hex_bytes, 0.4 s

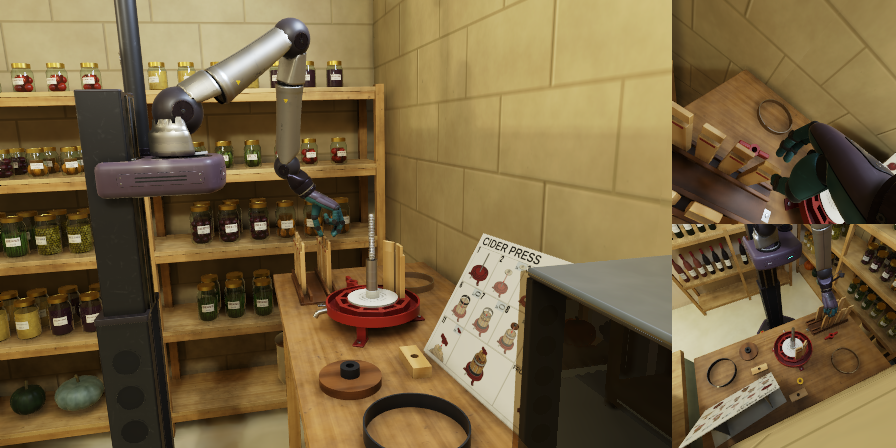R -36 318 1432, 0 100 -1, 98 0 18, 24, tips 15 27 124, 24 66 125, 7 66 126, -10 41 66, -22 39 60. Base. Camera 515, -1 20 98, 100 3 0

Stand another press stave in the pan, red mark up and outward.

8027FC83B80380F7E8C01800800800800800800800800800800800800800800800800800800
